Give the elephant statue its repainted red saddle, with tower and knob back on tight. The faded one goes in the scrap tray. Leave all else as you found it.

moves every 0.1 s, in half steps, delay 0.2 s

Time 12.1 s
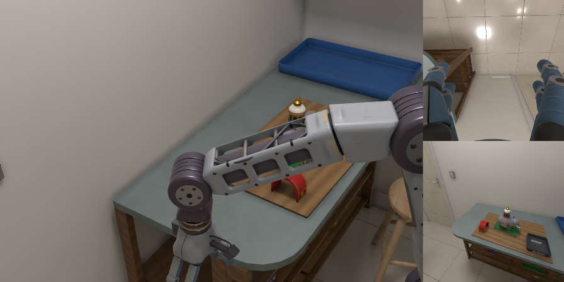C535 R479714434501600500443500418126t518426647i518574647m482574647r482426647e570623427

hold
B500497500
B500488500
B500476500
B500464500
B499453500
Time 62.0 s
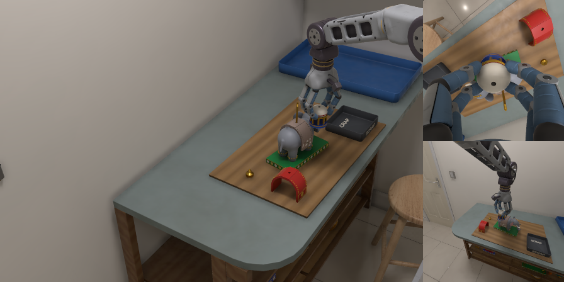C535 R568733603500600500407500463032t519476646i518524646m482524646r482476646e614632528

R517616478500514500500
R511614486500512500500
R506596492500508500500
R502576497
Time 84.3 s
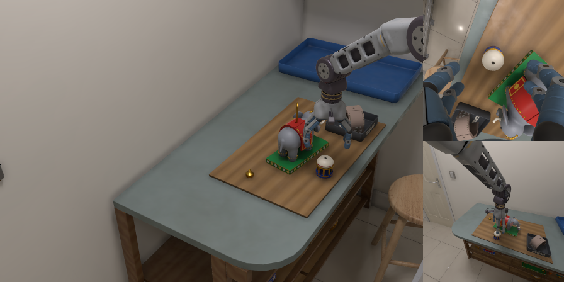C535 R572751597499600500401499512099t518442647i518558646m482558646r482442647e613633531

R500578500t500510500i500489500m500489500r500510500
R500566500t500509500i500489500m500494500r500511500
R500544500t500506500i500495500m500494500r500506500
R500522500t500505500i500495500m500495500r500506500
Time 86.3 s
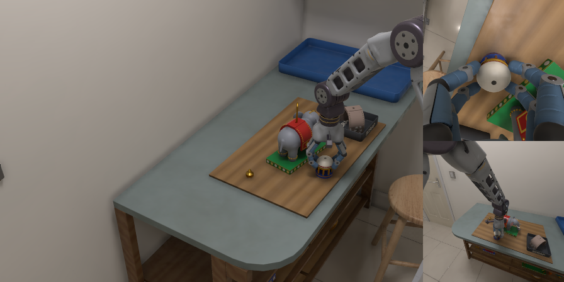C535 R572769597500600500401500512037t519474646i518527645m482523646r482476644e608639539

R496406502501486498500t499518495m500479493r500509498
R492384507501478498500i500486497
R488372513500470500500
R482374521498466499500
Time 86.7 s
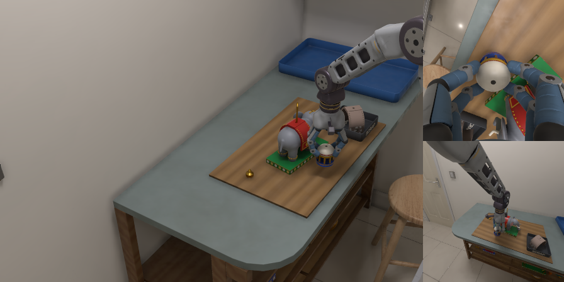C535 R571751598500600501400500502036t520474647i518527645m482522646r482478644e612633531

R474376531498466499500
R467384540500466500500
R456394552500464500500
R445410564500464500500
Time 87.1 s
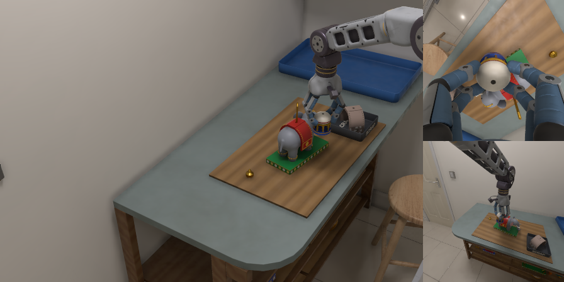C535 R566725604500600500403500477036t520474647i518527645m482522646r482478644e614631528

R441442569500466500500
R448474563500468500500
R461508546500474500500
R478526526500482500500
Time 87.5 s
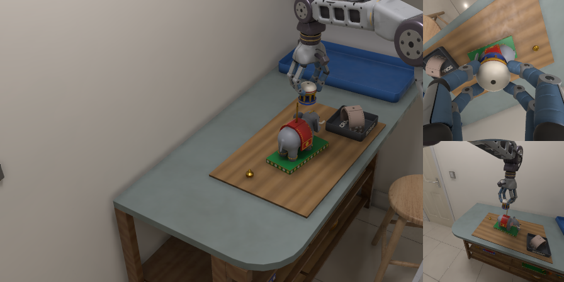C535 R555711618500600500412500453036t520474647i518527645m482522646r482478644e606640538

R490520513500490500500
R496508505
R500502500502500501500
hold
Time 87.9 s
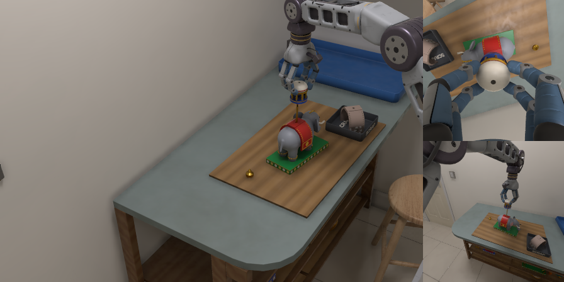C535 R552715622501600500417500445036t520474647i518527645m482522646r482478644e603643542

hold
R499506502i501486496m501480493r501509497
R498512503i501486496m501480493r501509497
R498516503i501486496m501480493r501509497
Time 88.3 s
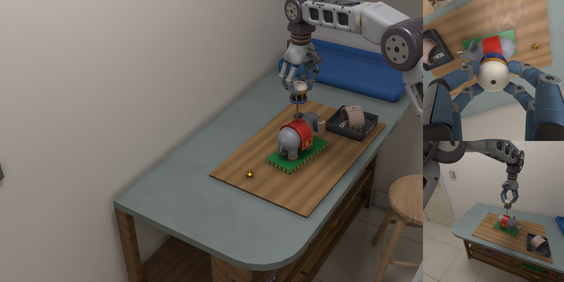C535 R552715622500600500416500445036t520474647i518527645m482522646r482478644e603643542

R499514502i501486496m501480493r501509497
R500508500i501486496m502480493r501509498
Ri502486496m502480493r502509498
Ri502486496m502480493r502509498
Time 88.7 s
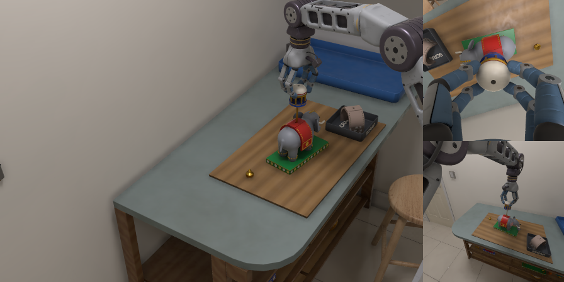C535 R551718622500600500416500445036t520474647i518527645m482522646r482478644e603644543

R500500500i502486496m502480493r502509497
R500504500i502486496m502480493r502509497
R500526500i502486496m502480493r502509497
R500552500t498517494i502485496m502480493r502509497
R500568500i502485496m502480493r502509497
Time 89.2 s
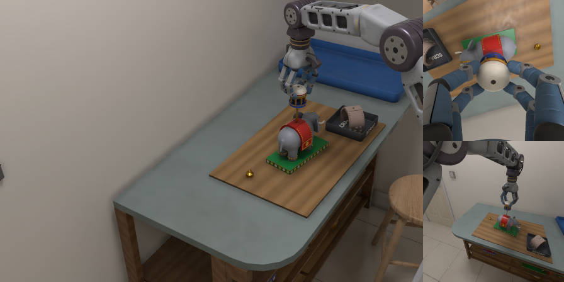C535 R552720622500600500416500445036t520474647i518527645m482522646r482478644e603644543

R500566500i502486496m502480493r502509497
R500550500i502486496m502480493r502509497
R500530500i502486496m502480493r502509497
R500512500i502486496m502480493r502509497
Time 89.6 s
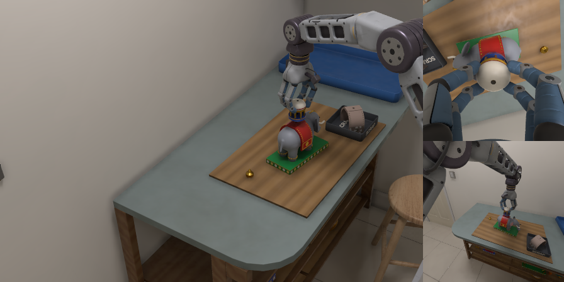C535 R552734622500600500416500445036t519474647i518527645m482522646r482478644e602646545

Ri502486496m502480493r502509497
Ri502486496m502480493r502509497
Ri502486496m502480493r502509497
Rt499513496i502489497m502485495r502506498
Rt500505499i501496499m501495499r501502499
R500498500t500499500i500501500m500501500r500499500
hold
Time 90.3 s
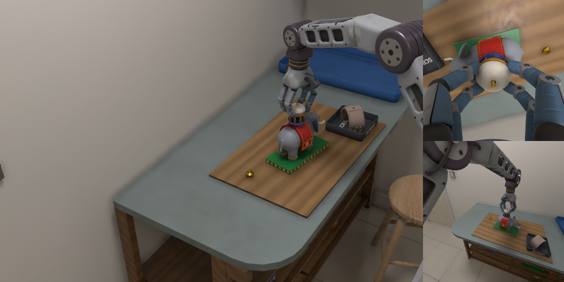C535 R552735622500600500416500445037t519474647i518527645m482522646r482477644e601646545

Rt500499500i500501500m500501500r500499500
Ri500501500r500499500
R500494500t500498500i500503500m500503500r500497500
R500474500t500496499i500504500m500504499r500495500
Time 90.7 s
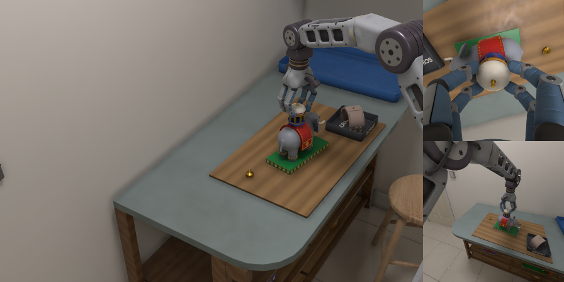C535 R552735622500600500416500445041t519472647i518529645m482524646r482476645e601646545

R498450499i500503500m500504499
R495432496500498500500m500504500
R490430493500494500500t499500500i500500501m500504501r500498501
R475444484500486500500r500498502
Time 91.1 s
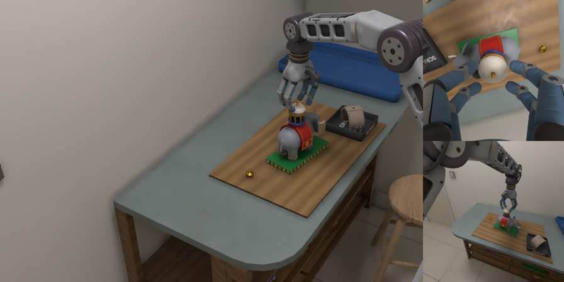C535 R551726622500600500417500445048t519468646i518532645m482528646r482471645e602645543

R455470474500480500500i500499501
R432506464500474500500r500499501
R418536456498472499500
R415560454498470499500
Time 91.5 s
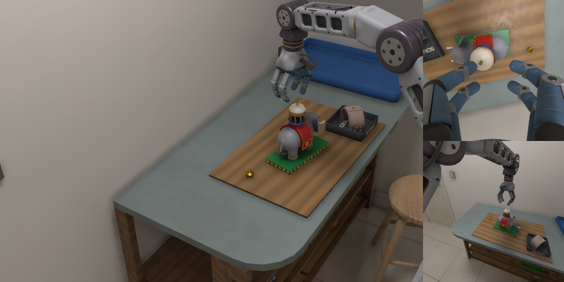C535 R542719617500600501425500434047t518468646i518532646m482531647r482469647e599645541

R418574456500470500500
R423584460502470501500r500499500
R429592462502472501500
R436598465499472502500
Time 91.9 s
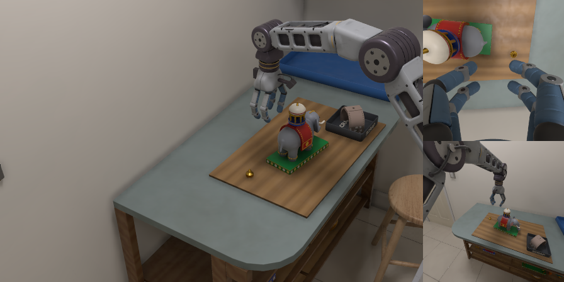C535 R524734607501600500442501419047t518468646i518531646m482531647r482469647e588650540

R443602470499472502500
R452604474500472500500
R464600481500472500500
R478582489500478500500
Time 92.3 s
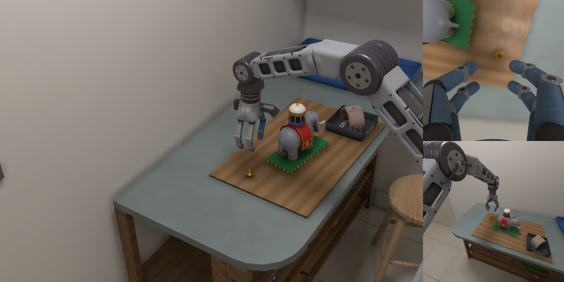C535 R512756601501600500460500408047t518468646i518531646m482531647r482468646e578659541

R491558496502486501500
R497528498
hold
R500500500
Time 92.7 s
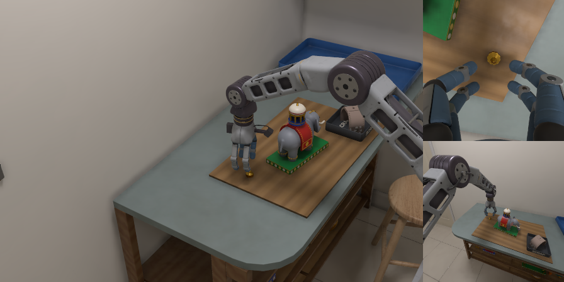C535 R509769599500600501471501404047t518468646i518531646m482531647r482468646e574665543

hold
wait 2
R500524500
R497546500
R497552500
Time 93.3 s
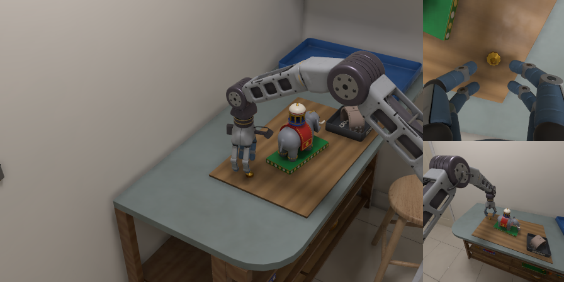C535 R509769599500600501471501404047t518468646i518531646m482531647r482468646e573665543

R500536500499500502500
R500520500
R500506500
hold
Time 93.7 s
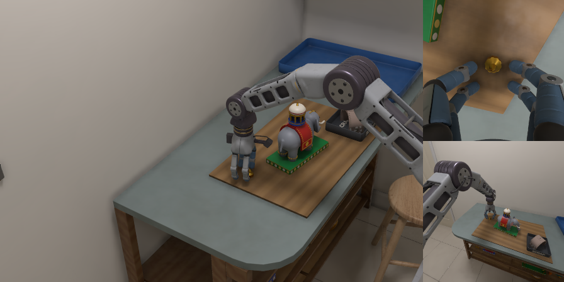C535 R509779599500600500471500404047t518468646i518531646m482531647r482468646e572669545

hold
Rt500503500i500497500m500496500r500503500
Rt500507500i500493500m500493500r500507500
Rt500510500i500490500m500490500r500510500
Rt500511500i500489500m500489500r500512500
Rt500511500i500488500m500489500r500512500
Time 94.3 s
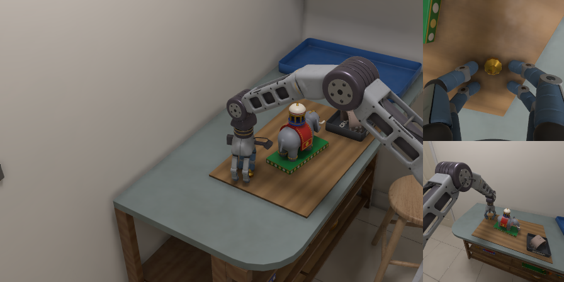C535 R509779599500600500471500404039t518473646i518528646m482527647r482472647e572669545

Rt500503499i500496499m500495499r500504499
Rt500507497i500489496m500488496r500511496
Rt500512495i500481492m500482492r500517493
Rt500516494i500478491m500480491r500519492
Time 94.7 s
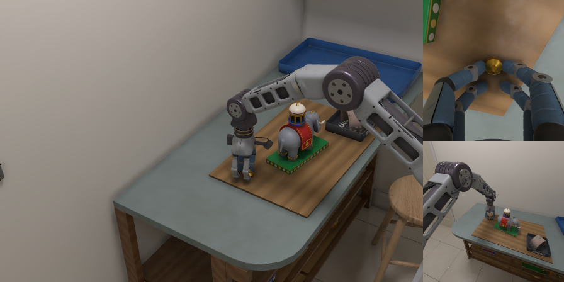C535 R509779599500600500471500404021t518482646i518519647m482516646r482483646e572669545

Rt500515494m500487493
R501484498t500516494i500478491m500489495r500511495
R503454500500498500500
R506420502500492500500
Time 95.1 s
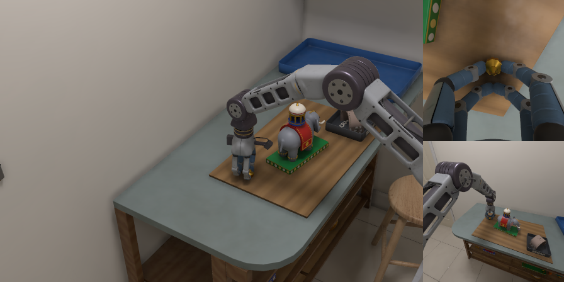C535 R509779599500600500471500404017t518483646i518517646m482505642r482494642e572669545

R511392506501482498500
R520376510501472498500
R530372517500468500500
R544380525498466499500
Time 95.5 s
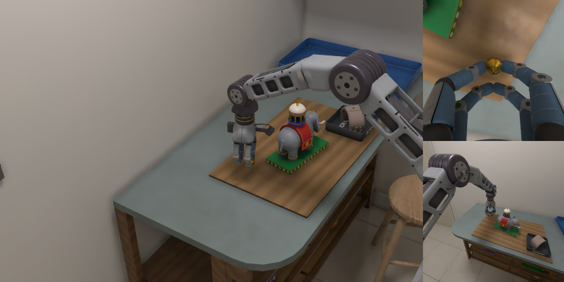C535 R510760600500600501480501402017t518484646i518517646m482505642r482494642e578659541

R557386530498464499500
R571400538500464500500
R585412546500466500500
R595434551500466497500
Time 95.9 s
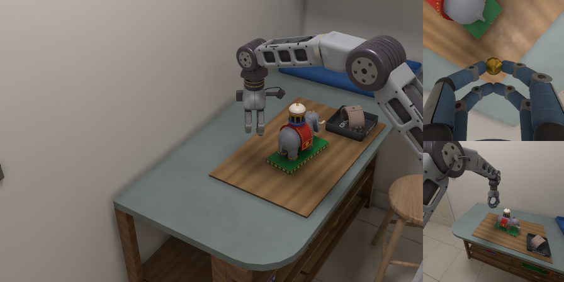C535 R521735605500600500506500400017t518484646i518517646m482505642r482494642e588650540

R601454555501466498500
R590480550500470500500
R565502536500476500500
R536516519500486497500
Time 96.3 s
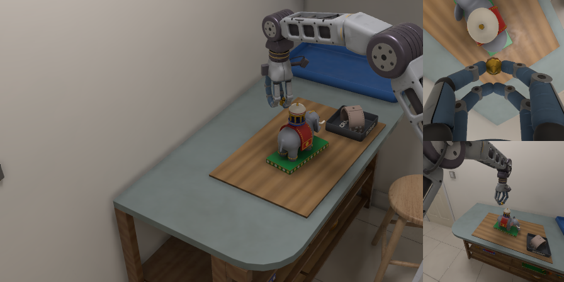C535 R541722616499600500530500405017t518484646i518517646m482505642r482494642e599645542

R514508508501494498500
R502502501
hold
hold
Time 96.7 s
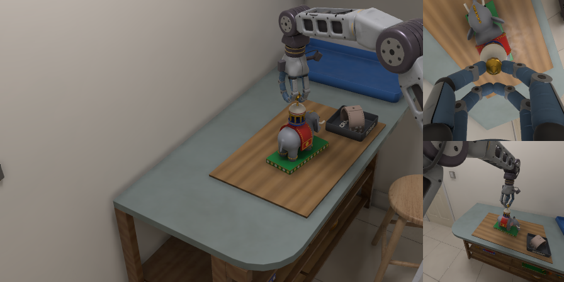C535 R548724620500600500539500408017t518484646i518517646m482505642r482494642e601644543

R500510500
R498520499
R498522499
R500518500
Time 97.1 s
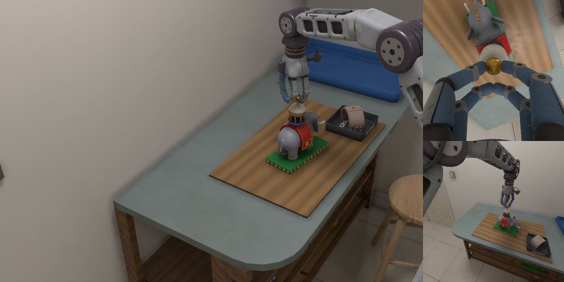C535 R548726620500600500539500408017t518484646i518517646m482505642r482494642e601645543

hold
hold
hold
R499502502500516500500t500517493i500476490m500488494r500513494
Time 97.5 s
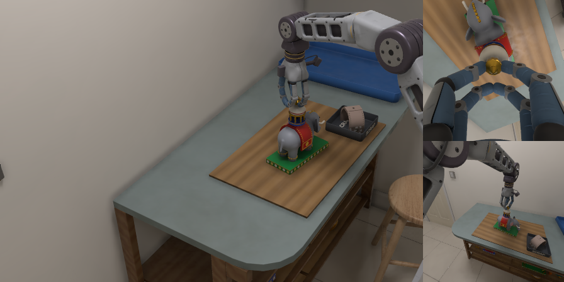C535 R548728620500600500539500408017t518484646i518517646m482505642r482494642e601645543

R499502504500534500500t500518492i500474489m500486493r500514493
R500502507500554500500i500474488r500515492
R500502510500570500500t500519491
R502502514499592502500
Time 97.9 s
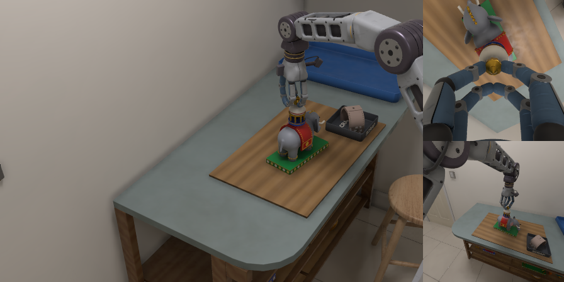C535 R547728621500600501517501401017t518483646i518517646m482505642r482494642e600646544

R505502516499610502500
R508502516499618502500
R512502514499620502500
R514502511499620502500
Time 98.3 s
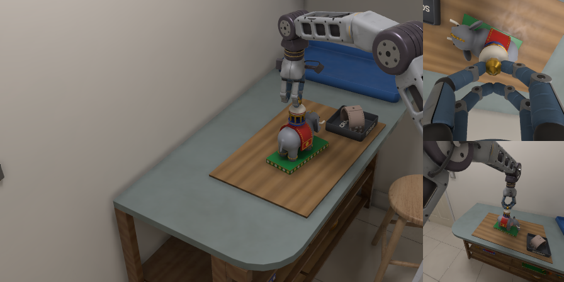C535 R548728624500600500445500416017t518484646i518517646m482505642r482494642e600647546

R517502508498620499500
R518502503498620499500
R518502499500620500500
R519502494500620503500
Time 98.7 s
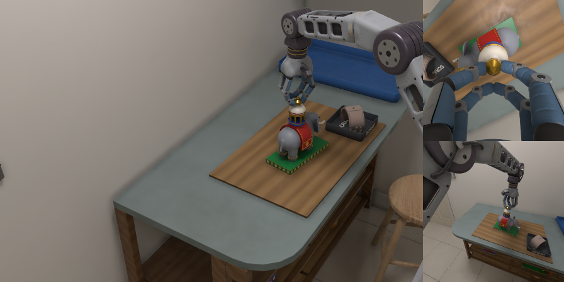C535 R552728626501600500401501488017t518484646i518517646m482505642r482494642e601648547

R517502490499618502500
R514502488500618500500
R512502484500620500500
R509502482500620500500
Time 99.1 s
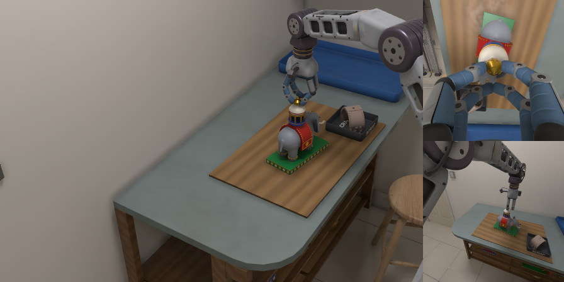C535 R555728625500600500427500568017t518484646i518517646m482505642r482494642e604645545

R504502481499620502500
R500502480500618500500
R496502479500618500500t501518492i499473488m500486492
R492502481500618500500i499473487
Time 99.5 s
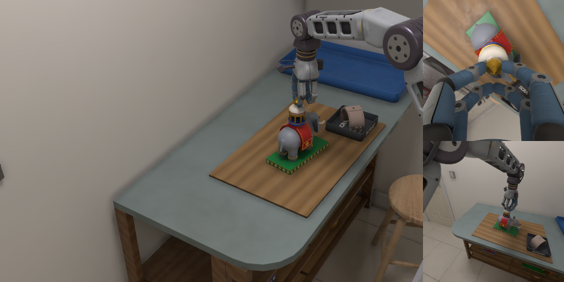C535 R556728621500600500506500600017t518484645i518517646m482505642r482494642e605642542

R489502484499618502500i499473488
R485502486499618502500i499473488
R483502490500618500500i499473488
R482502494500618500500i499473488
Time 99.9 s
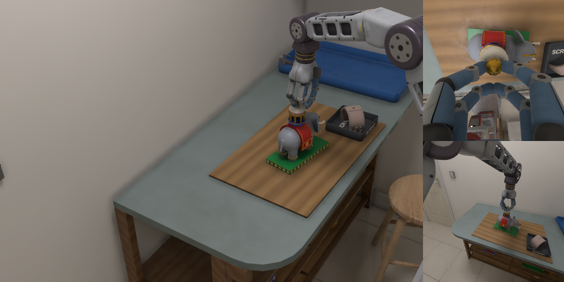C535 R554728618500600500580500560017t518485645i518518646m482505642r482494642e605641540

R481502498499618502500i499473488
R482502501499620502500i499473487
R482502504499616502500i499473487
R487502508500594500500i499473487
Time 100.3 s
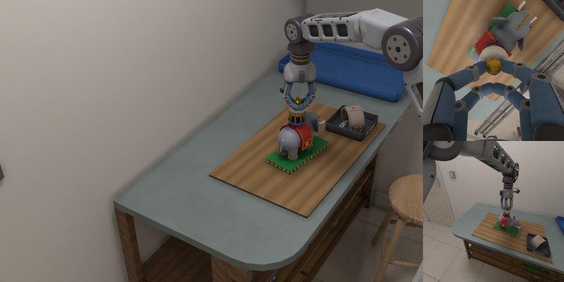C535 R551728617500600500597500477017t518484646i518517646m482505642r482494642e603642540

R491502506500566500500i499473488
R495502504500536500500i499473488
R499502502i499473488
Ri499473488
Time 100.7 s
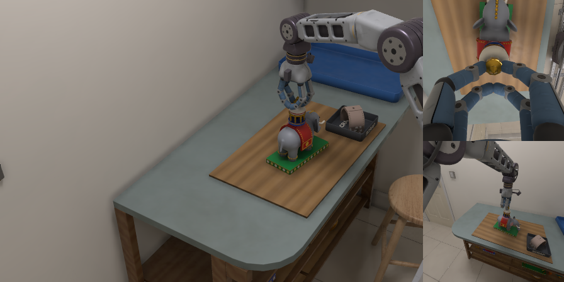C535 R549728618500600501573500432017t518484646i518517646m482505642r482494642e601644542

Ri499473488
Rt500514495i499479492m500489495r500511495
R501500498t500505498i500493498m500496498r500504498
R501498498499498502500t500499500i500500501m500501500r500499500
R501500498499496502500i500501500
R501500498500492500500
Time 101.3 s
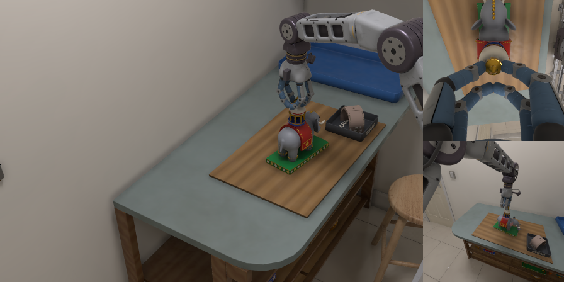C535 R549728618500600500573500431019t518482646i518518646m482506642r482493643e601644542

R504500498500478500500t500500499i500501500m500501500r500499500
R505500496500460500500t500498500i500503500m500502500r500498500
R511500496500430500500t500496500i500505500m500509502r500492502
R514500495500402500500t500495500i500505500m500512503r500489503
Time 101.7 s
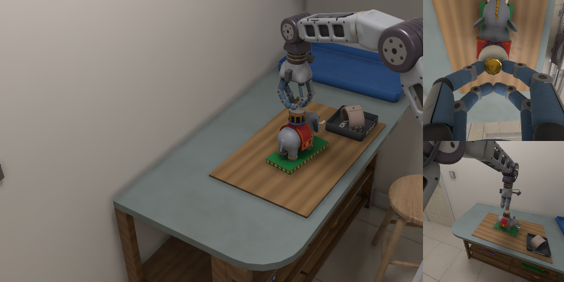C535 R549728618500600500583500444023t518480646i518519646m482507642r482491643e602643541

R517500498501390498500i500503500m500512503r500489503
R517500500501386498500t500499500i500501500m500509502r500492502
R518498503500386500500i500499500r500495501
R517500508500386500500m500503501
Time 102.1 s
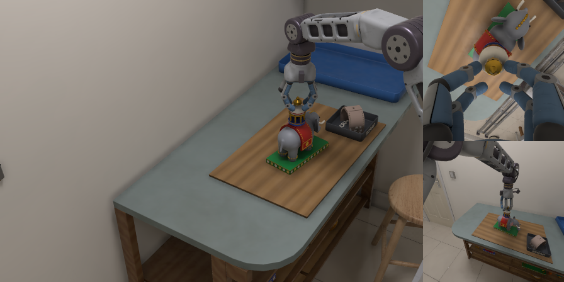C535 R553728617500600500598500518032t518476646i518524646m482519645r482480646e604642540

R514500511500386500500m500502501
R510500513501386498500
R508500516501386498500
R505500516500386500500
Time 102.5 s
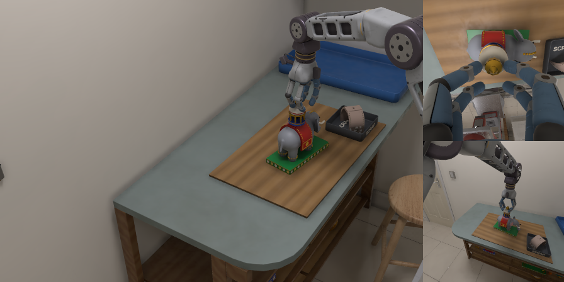C535 R556728619500600500553500585030t518476646i518523646m482523647r482478646e605642541

R502500517500386500500
R497500518501386498500
R492500517501386498500
R489500514500386500500
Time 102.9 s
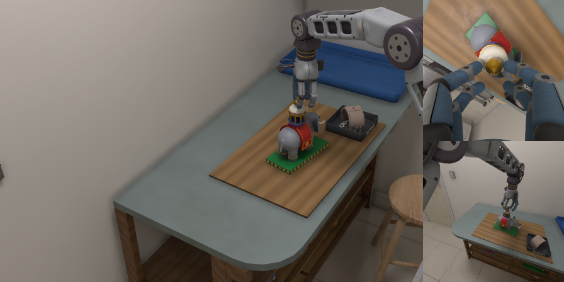C535 R556728623500600500472500596030t518476646i518523646m482523647r482478646e605643543

R489500512500386500500
R486500509501386498500
R482500507501386498500
R482500504500386500500
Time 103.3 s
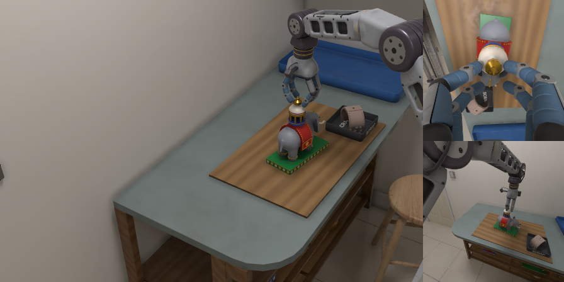C535 R554728625500600500410500543030t518476646i518523646m482523647r482478646e603646546

R483500500500386500500
R484500495500386500500
R486500492501386498500
R487502490501386498500
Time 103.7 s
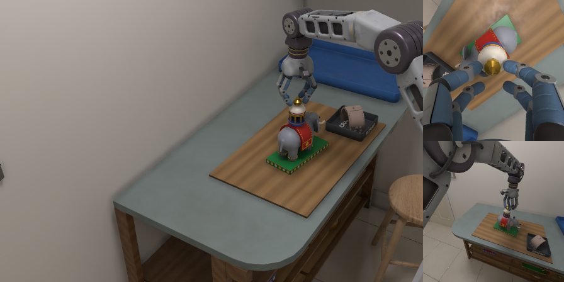C535 R550728626500600500408500461030t518476646i518523646m482523647r482478646e601648547

R488500486500386500500
R492500484500386500500
R496498482500386500500
R498500483501390498500
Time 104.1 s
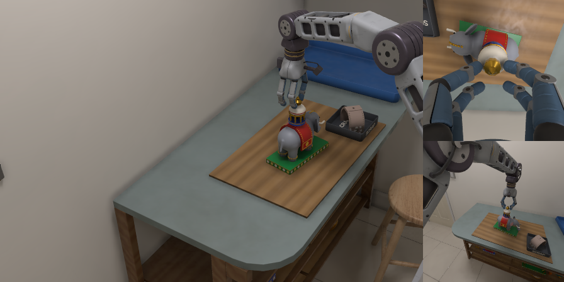C535 R548728623500600500467500405030t518476646i518523646m482523647r482478646e600647545

R501500486501408498500
R503500490500434500500
R502500497500464500500
hold
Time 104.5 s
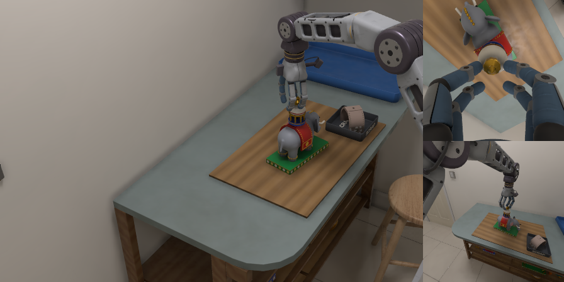C535 R548728620500600500533500406030t518476646i518523646m482523647r482478646e601645543

R500500500
hold
Ri500499500m500498500r500501500
Rt500504500i500496500m500495500r500504500
Rt500508500m500495500
Rt500506500i500496500m500495500r500504500
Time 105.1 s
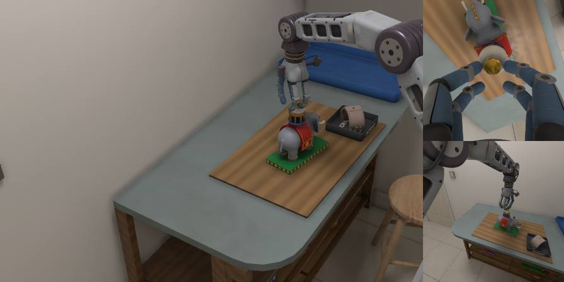C535 R548728620500600500538500408030t518477646i518522646m482522647r482478646e601645543

Rt500499500i500496500m500495500r500504500
Ri500500501r500504500
Rt500501500i500499500m500499500r500499500
Rt500510498i500489496m500490496r500509497
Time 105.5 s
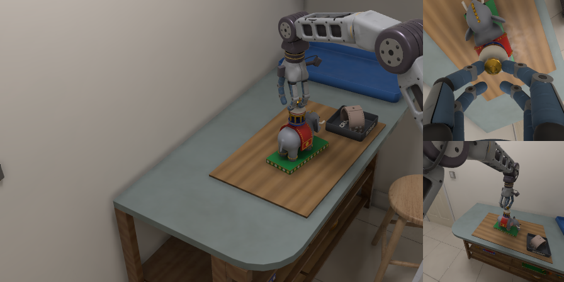C535 R548728620500600500538500408023t518480647i518519647m482516647r482483646e601645543

Rt500517495i500478491m500481491r500518492
Rt500521491i500472487m500475487r500525488
R502500501500504500500i500473487m500482490
R499500504500524500500t500521491i500472487m500484492
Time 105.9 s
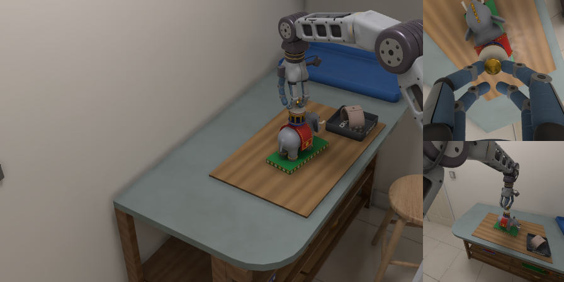C535 R548728620500600500538500408019t518482647i518517646m482505642r482493643e601645543

R498500509500548500500r500516492
R499498512499578502500
R501498516499600502500
R502500517500612500500
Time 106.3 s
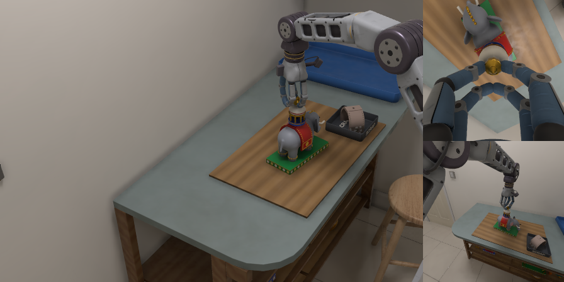C535 R547728621500600500515500401018t518483646i518517646m482504642r482493642e600646544

R508500516500614500500
R510500513500614500500
R513500512500614500500
R514500508499614502500
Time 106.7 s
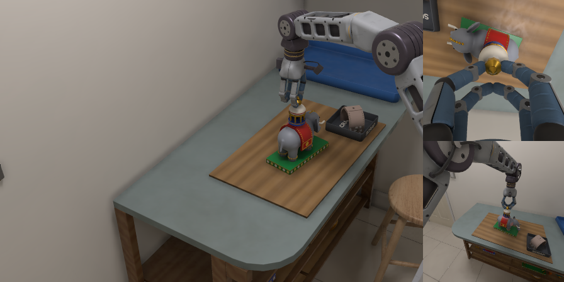C535 R548728625500600500438500422018t518483646i518517646m482504642r482493642e600648546

R516500505499614502500
R517500500500614500500
R517500498500614500500
R516500495499614502500
